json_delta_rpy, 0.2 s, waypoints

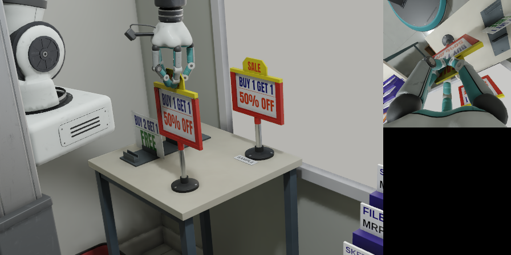R 454 0 293, -7 5 -100, 98 -18 -8, 11, tips 0 -10 146, 10 -3 149, 8 13 146, -9 13 146, -11 -3 148. Base. Camera -573 -978 707, 69 63 -36, 64 -76 -9

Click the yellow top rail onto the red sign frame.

{"arm": {"position": {"x": -0.4, "y": 0.0, "z": -4.6}, "grip": 0.00, "thumb": {"thumb_x": 0.0, "thumb_y": 2.4, "thumb_z": -1.4}, "index": {"index_x": -7.0, "index_y": 4.9, "index_z": -4.0}, "middle": {"middle_x": -2.8, "middle_y": -5.0, "middle_z": -2.1}, "ring": {"ring_x": 3.0, "ring_y": -4.7, "ring_z": -2.0}, "little": {"little_x": 6.1, "little_y": 3.9, "little_z": -3.9}}}
